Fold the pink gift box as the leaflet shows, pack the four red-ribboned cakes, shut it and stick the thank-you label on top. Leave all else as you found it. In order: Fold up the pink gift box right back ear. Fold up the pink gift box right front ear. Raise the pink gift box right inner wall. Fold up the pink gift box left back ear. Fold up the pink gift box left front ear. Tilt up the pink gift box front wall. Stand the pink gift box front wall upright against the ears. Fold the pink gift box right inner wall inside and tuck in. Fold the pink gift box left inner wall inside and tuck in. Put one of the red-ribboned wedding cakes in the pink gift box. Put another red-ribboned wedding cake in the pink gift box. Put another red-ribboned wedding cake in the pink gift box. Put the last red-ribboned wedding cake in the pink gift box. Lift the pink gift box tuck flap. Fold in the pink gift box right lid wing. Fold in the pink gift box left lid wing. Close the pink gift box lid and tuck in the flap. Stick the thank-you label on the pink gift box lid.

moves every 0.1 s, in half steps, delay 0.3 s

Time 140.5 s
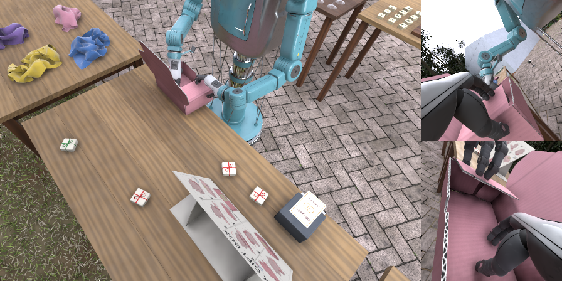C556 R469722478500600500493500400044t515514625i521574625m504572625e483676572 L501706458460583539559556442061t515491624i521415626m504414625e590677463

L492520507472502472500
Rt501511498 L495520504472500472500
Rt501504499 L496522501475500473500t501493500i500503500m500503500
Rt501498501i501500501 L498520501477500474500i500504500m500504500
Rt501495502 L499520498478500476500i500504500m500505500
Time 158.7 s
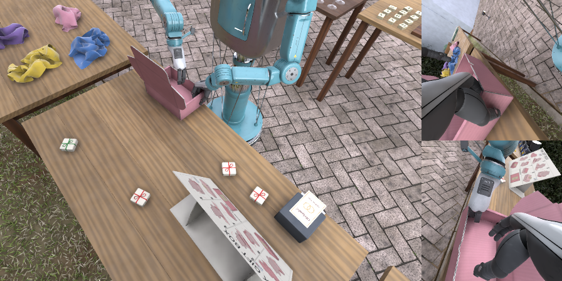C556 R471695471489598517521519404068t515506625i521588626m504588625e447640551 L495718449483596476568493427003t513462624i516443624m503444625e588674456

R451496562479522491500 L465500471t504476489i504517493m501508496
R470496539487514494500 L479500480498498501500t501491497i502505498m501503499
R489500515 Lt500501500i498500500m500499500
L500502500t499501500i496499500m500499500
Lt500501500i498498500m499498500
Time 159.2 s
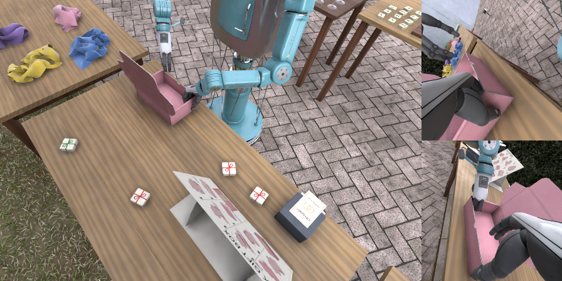C556 R458693487500600500502500400073t515503624i521590626m504591625e441640580 L486718441484596476568493427004t514462624i520443625m503443625e577672453

Lt500501500i499498500m500498500
Lt500506500i499494500m500494500
Lt501513500i501488500m500490500
Lt501511500i503490500m500491500
Lt501506500i503495500m501494500
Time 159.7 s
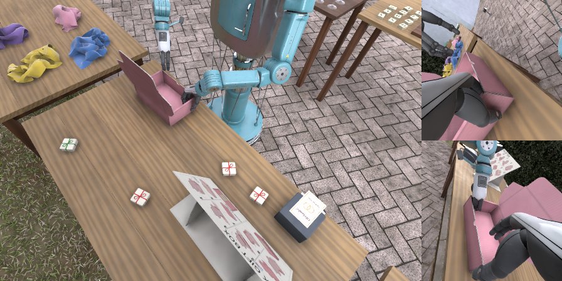C556 R458693488500600499501499400073t515503624i521590626m504591625e441640583 L486718441483595475569493427010t513465624i516440625m503440625e576672453

Li503499500m501498500
Li503500500
L500496500t501502500i502497500m500497500
L500482500t501508500i501491500m500492500
L500462500t500503500i501496500m500497500
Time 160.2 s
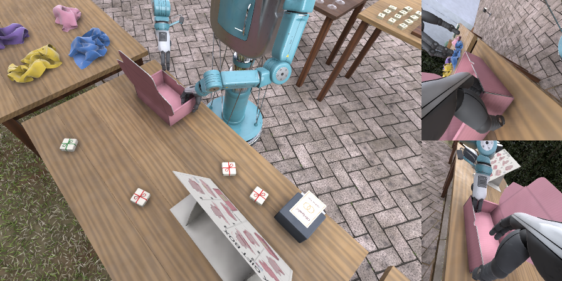C556 R458693488500600499501499400073t515503624i521590626m504591625e441640583 L486718441483595475569493428031t514477624i519430625m504430625e576672453

L499446498t500507500i500494500m500494500
L499436498t500510500i500491500m500490500
L500422500t500515500i500486500m500485500
L500418500
L500446500t500507500i500494500
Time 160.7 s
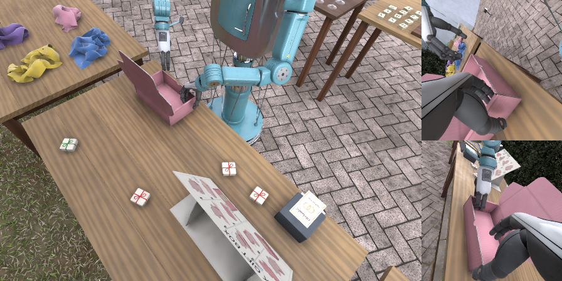C556 R458693488500600499501499400073t515503624i521590626m504591625e441640583 L486710441483595475568493427046t515483624i521422625m504423625e576671452

hold
hold
hold
L500500500
hold
hold
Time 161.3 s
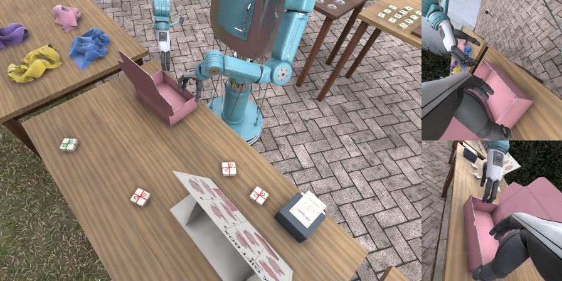C556 R458693488500600499501499400073t515503624i521590626m504591625e441640583 L486697441483595475569493427073t515497624i521409625m504410625e574669448

L501500502
hold
L501500502
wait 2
R479494534496512501500 L512494480505486502500e510506505
R456488568492524501500 L522488462510472503500
R446484587490530502500 L527486453512464504500
R446482587490530502500 L526486451512464504500
R447484585492528501500 L527490449512464504500
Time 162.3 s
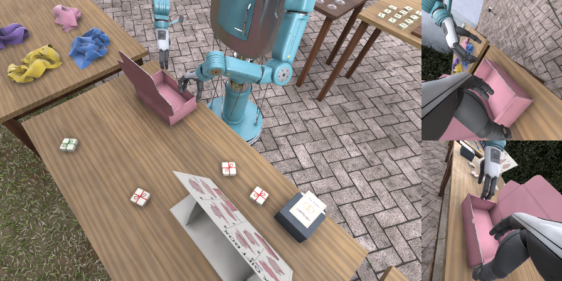C556 R455693492499600498496498400073t515503624i521590626m504591625e441639585 L487696439484596476573495432073t515497624i521409625m504410625e575669448

R447486585492528501500 L526488449512464504500
R447486585492530501500 L526488451512462504500
R449486580493528503500 L528486451512462504500
R468490551494518502500 L528488451512464504500
R488496520 L526488449512464504500
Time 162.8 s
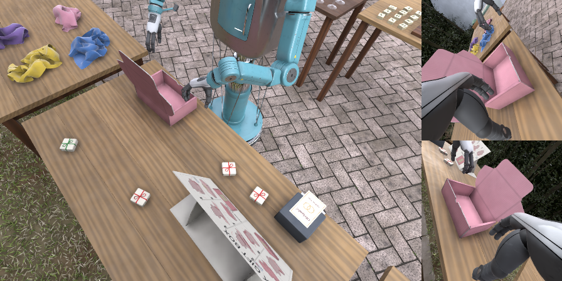C556 R441688514497599490470489405073t515503624i521590626m504591625e445630611 L494693426487598483591505459073t515497624i521409625m504410625e582670448

L526490449512464504500e510504509
L528488451510464505500e508504510
L527488453510464505500
L526488451512464504500
L528488451512464504500
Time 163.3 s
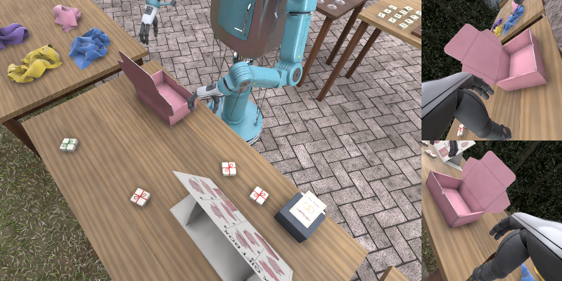C556 R435686523494599487460485409073t515503624i521590626m504591625e449622621 L502689414488599490599511491073t515497624i521409625m504410625e586671449

L525488454511466502500
L517494472507478502500
hold
hold
hold
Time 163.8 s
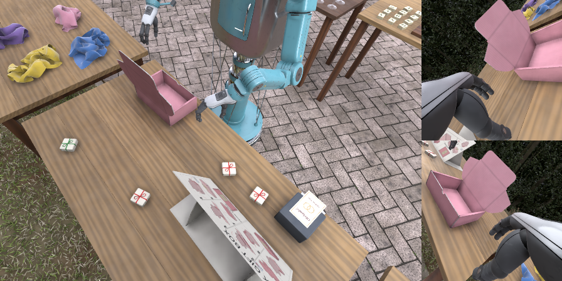C556 R435686523494599487460486409073t515503624i521590626m504591625e449622621 L508686402487599497596514523073t515497624i521409625m504410625e588671449

L500500500 B503501497
B512506490
B524512479
B536518469
B545522461
B552524456
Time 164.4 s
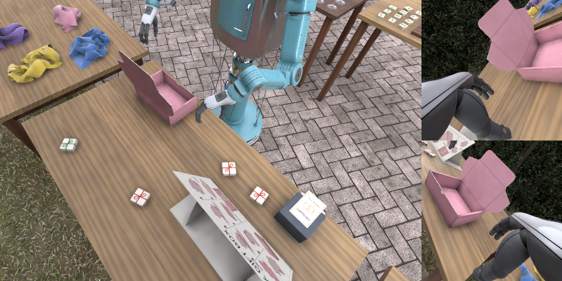C556 R434686523494599487459485410073t515503624i521590626m504591625e449622620 L506686401486599497596514523073t515497624i521409625m504410625e586671447

B555525453
L497500499 B555525453
B551523456
B544520462
B534516471
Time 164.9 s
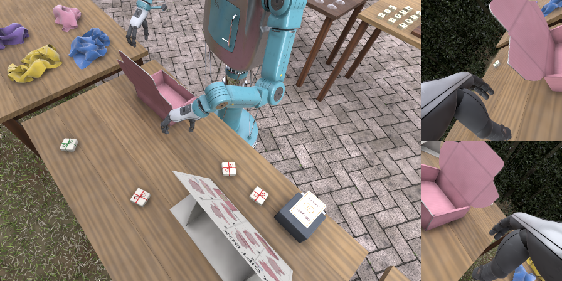C556 R421686516492599488446486417073t515503624i521590626m504591625e450622611 L474686385486599499599514509073t515497624i521409625m504410625e560671419

B522511480
B510505491
hold
hold
hold
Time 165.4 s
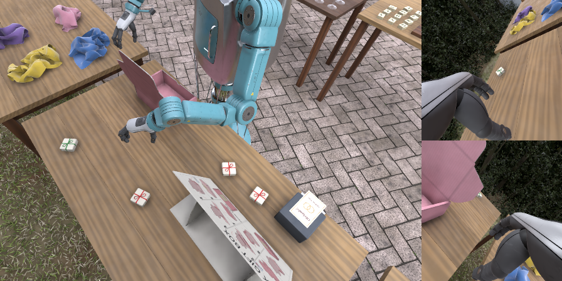C556 R408687512491599489436486425073t515503624i521590626m504591625e450622603 L443687375486599501599514496073t515497624i521409625m504410625e533671398

hold
hold
hold
L501504485499486498500t500501500i500499500m500498500
L498510467498472494500t500502500i500498500
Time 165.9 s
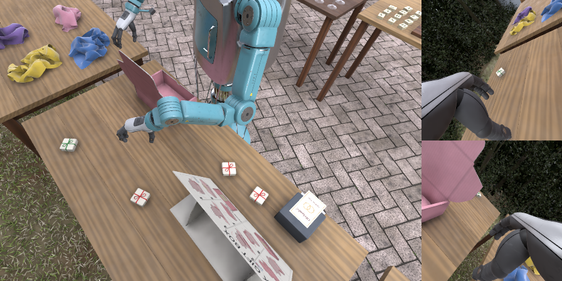C556 R408686512491599489436486425073t515503624i521590626m504591625e450622603 L443686375486599501599514496073t515497624i521409625m504410625e533671398

L497514458498464494500
L498514460498462494500
L499514460498462494500
L499512460497464493500
L497512458497464493500
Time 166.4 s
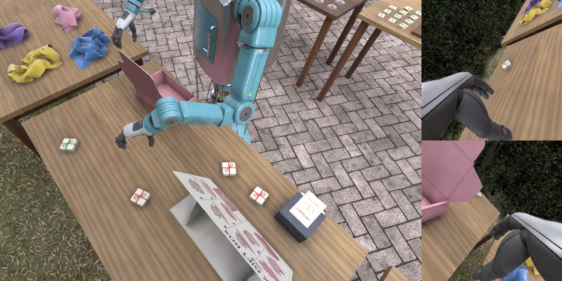C556 R408686512491599489436486425073t515503624i521590626m504591625e450622602 L443688369489599498599511512076t515499624i521408625m504408625e532671399

L497514458498464494500
L498514460498464494500
L499512458498464494500
L497514458497464493500
L497514458497464493500
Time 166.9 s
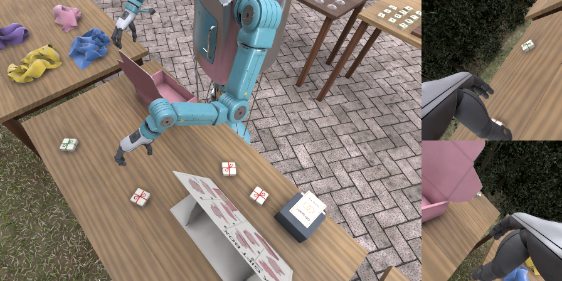C556 R408686512491599489436486425073t515503624i521590626m504591625e450622602 L443692359496600494590506543077t515499624i521408625m504408625e527671401

L498514460498464494500
L499512460498464494500
L497512458498464494500
L497512458497464493500
L497514458497464493500
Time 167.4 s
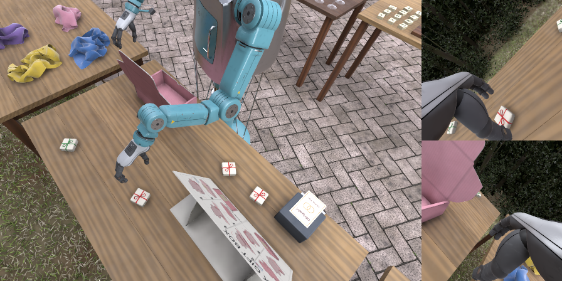C556 R408686512491599489436486425073t515503624i521590626m504591625e450622602 L443695348504600493572502570077t515499624i521408625m504408625e519669402

L498512462498468494500
L499508475499480496500
hold
hold
L500500500498500501500
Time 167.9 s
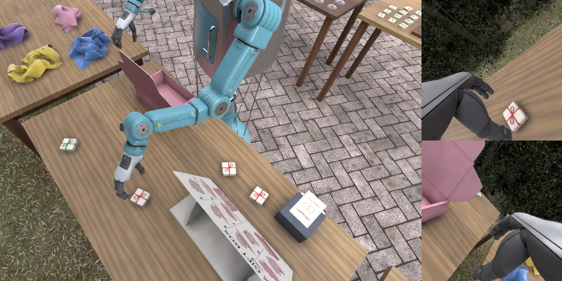C556 R408686512491599489436486425073t515503624i521590626m504591625e450622602 L442698337512599494546500589077t515499624i521408625m504408625e509664400

L500500500
hold
L502516499
L505544496
L508566493
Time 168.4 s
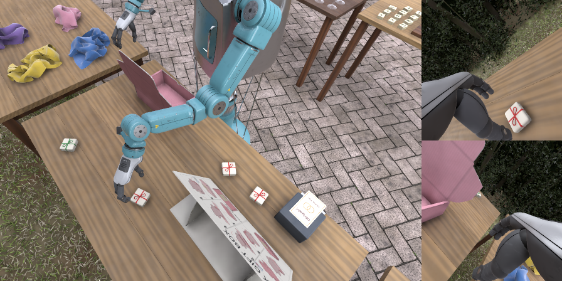C556 R408686512491599489436486425073t515503624i521590626m504591625e450622602 L442699336513599494543500590077t515499624i521408625m504408625e508663400

L508572493
L505562496
L502548499
L500540500
L500538500
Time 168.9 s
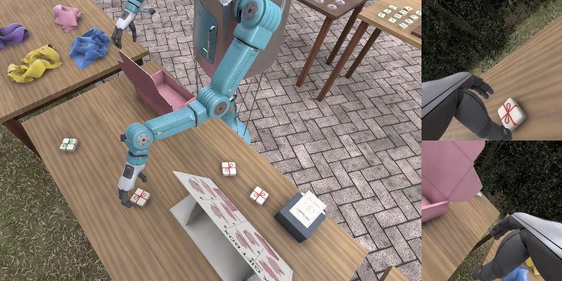C556 R408686512491599489436486425073t515503624i521590626m504591625e450622602 L444710335513599494543500590077t515499624i521408625m504408625e509664400

L500528500
L500514500
hold
hold
Lt500495500i500506500m501505500
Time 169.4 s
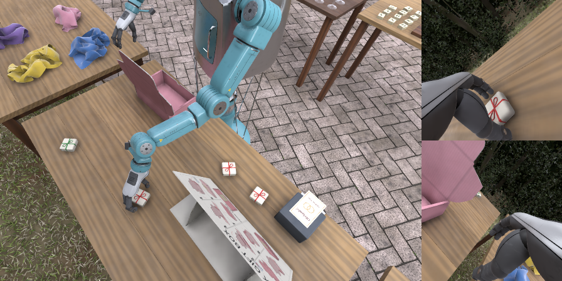C556 R408686512491599489436486425073t515503624i521590626m504591625e450622602 L444721334513599494543500590077t515499624i521408625m504408625e509664400

hold
Lt500495500i500506500m500505500
Lt500495500i500506500m500505500
Lt500495500i500506500m500505500
Lt500495500i500506500m500505500
Lt500495500i500505500m500505500
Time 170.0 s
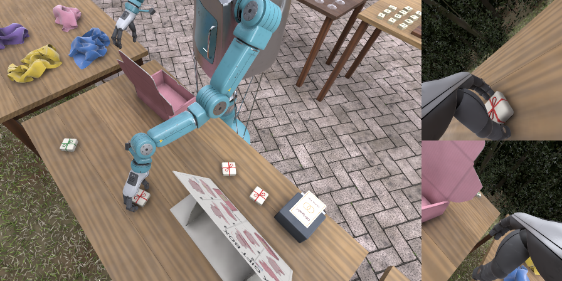C556 R408686512491599489436486425073t515503624i521590626m504591625e450622602 L444721334513599494543500590067t515495624i521413625m504413625e508664400

Lt500495500i500505500m500505500
Lt500496500i500505500m500505500
Lt500501500i500499500m500505500
Lt500498500i500501500m499500500
Lt500493500i500503500m500500499
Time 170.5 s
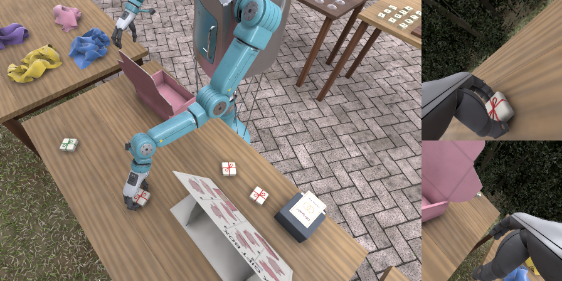C556 R408686512491599489436486425073t515503624i521590626m504591625e450622602 L444721334513599494543500590052t515488624i521421625m504420625e509664400

Lt500491500i500504500
Li500505500m500502500
Lm500503500
hold
hold
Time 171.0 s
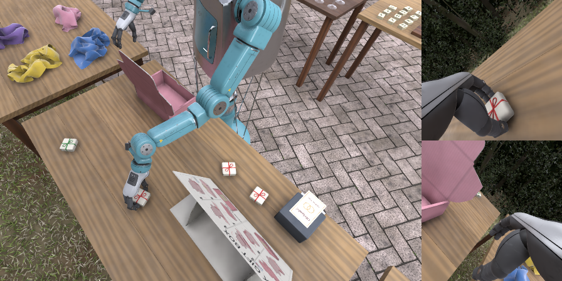C556 R408686512491599489436486425073t515503624i521590626m504591625e450622602 L444721334513599494543500590050t515487625i521422625m504421625e509664400

L500466500
L500434500
L499414498
L500416500
L500416500
L500416500502502499500
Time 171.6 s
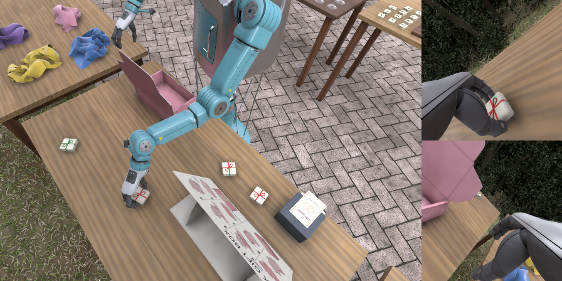C556 R408686512491599489436486425073t515503624i521590626m504591625e450622602 L444715334512599494543500590050t515487625i521423626m504422625e509664400

L499406498502510499500
L500398500500520500500
L500392500500524500500
L500394500500526500500
L500394500500526500500
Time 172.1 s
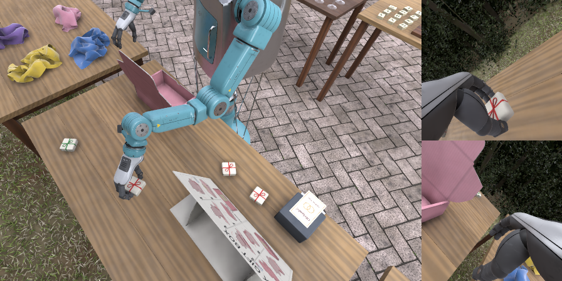C556 R408686512491599489436486425073t515503624i521590626m504591625e450622602 L444692334512599494546500589050t515487625i521423626m504422625e508662398

L500394500500526500500
L501392502502526499500
L500394506502528499500
L502400523500530500500
L502410544500532500500
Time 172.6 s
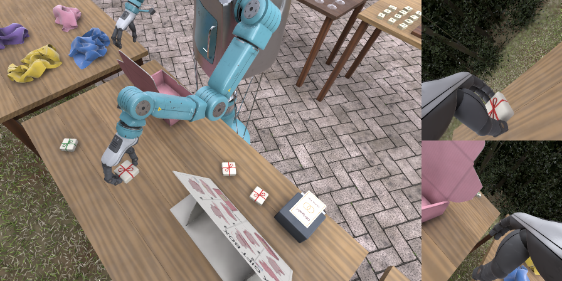C556 R408686512491599489436486425073t515503624i521590626m504591625e450622602 L444665334510599490565501576050t515487625i521423626m504422625e506655391

L504434571500532500500
L505458592500532500500
L505480603500530500500e518512495
L505492607502528499500e550502462
L507502607502526499500e560490449
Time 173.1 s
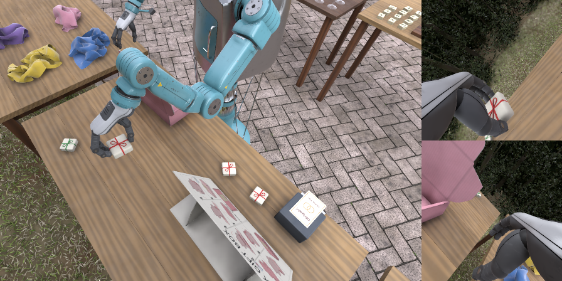C556 R408686512491599489436486425073t515503624i521590626m504591625e450622602 L444641343507599488583501556050t515487625i521423626m504422625e501646386

L507506609504526499500e546486459
L506504611504526499500e526486473
L504504612504526499500e511486483
L506502609502526499500e500486489
L506502609503526501500e492486495
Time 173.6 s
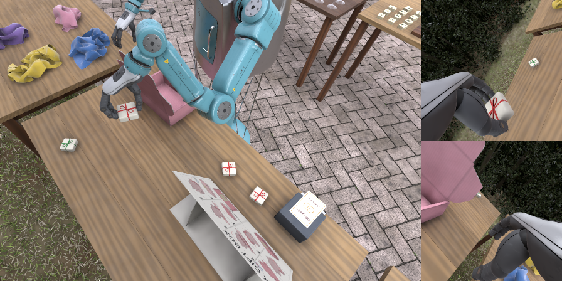C556 R408686512491599489436486425073t515503624i521590626m504591625e450622602 L446638370504599485594501533050t515487625i521423626m504422625e510646379

L506502609503524501500e481486501
L504500610504524500500e474482506
L504500610504526499500e470474501
L506500609502526499500e467462498
L506500609503526501500e463456499
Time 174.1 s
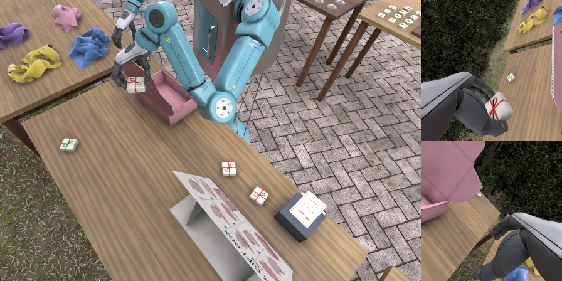C556 R408686512491599489436486425073t515503624i521590626m504591625e450622603 L448638398501599485599500511050t515487625i521423626m504422625e510642376

L506502609503526501500e460452502
L505510607502528499500e460452507
L505522603502530499500e464456507
L504546588504534499500e484474502
L503572569504534499500e503510501
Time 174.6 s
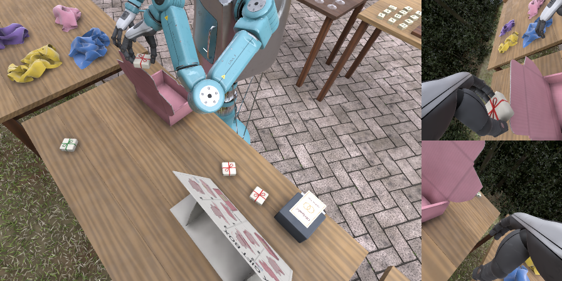C556 R408686512491599489436486425073t515503624i521590626m504591625e450622602 L449638426498599485599500487050t515487625i521423626m504422625e501633377

L503594542504532500500e527540498
L502604521503530501500e547566495
L500608506503528501500
L500608500503526501500
L500608500500526500500t501493499i499505499
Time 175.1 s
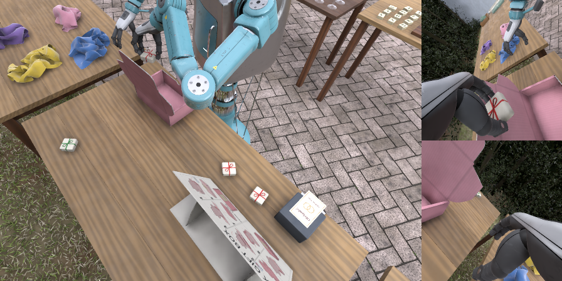C556 R408687512491599489436486425073t515503624i521590626m504591625e450622602 L450652446495599486592499460050t515487625i521423626m504422625e498630378

L500608500500526500500
L500608500500526500500
L502600499501524502500
L502564499501516502500
L502524499
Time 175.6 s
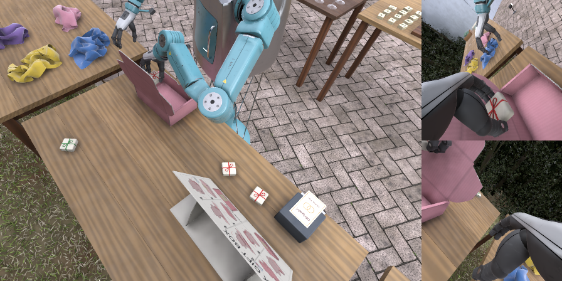C556 R408686512491599489436486425073t515503624i521590626m504591625e450622602 L450680447492599488579499439050t515487624i521423625m504422625e511643376

hold
hold
hold
hold
B495498499
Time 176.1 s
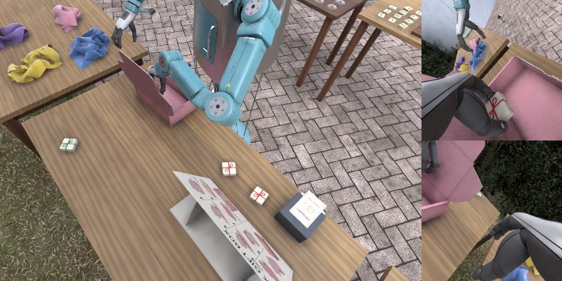C556 R408686512491599489436486425073t515503624i521590626m504591625e450622602 L450694447490599490572500430049t515487624i521423625m504422625e516647377

B483494497
B469490494
B460487492
L503498503 B460486492
B470489494
B486495497
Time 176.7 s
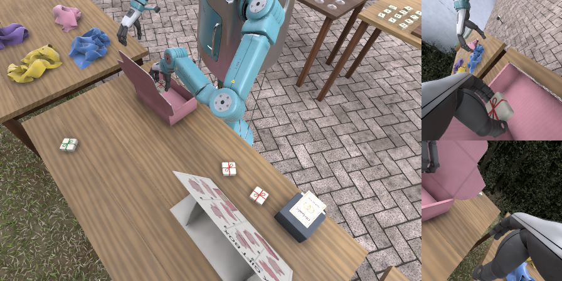C556 R415687520491599489435486426073t515503624i521590626m504591625e456622608 L456694454490599490571500429049t515487624i521423625m504422625e520647382

hold
hold
hold
hold
hold
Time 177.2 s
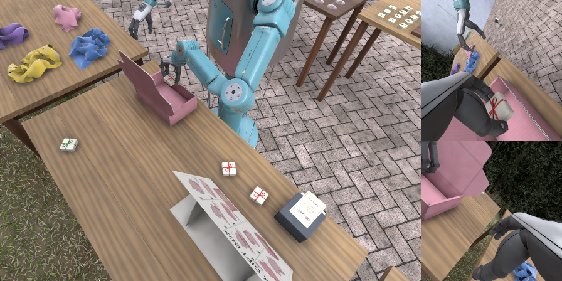C556 R424687529490599489434486427073t515503624i521590626m504591625e468622619 L464694463489599490570500428049t515487624i521423625m504422625e528647391

hold
L491502459
L484504418
L479512396499498498500t499494500
L481522407
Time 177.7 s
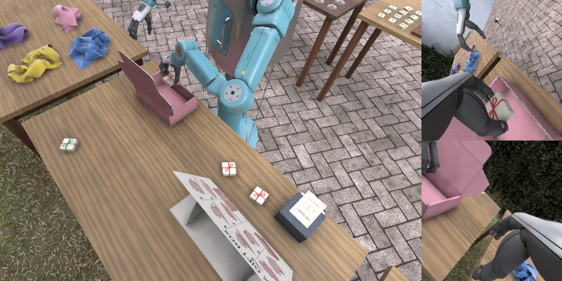C556 R424686529490599489434486427073t515503624i521590626m504591625e468622618 L464694462490599490570500428049t515487624i521423625m504422625e528647391

L487542439
L494562472500498500500
L499576492
L499576498
L500564500
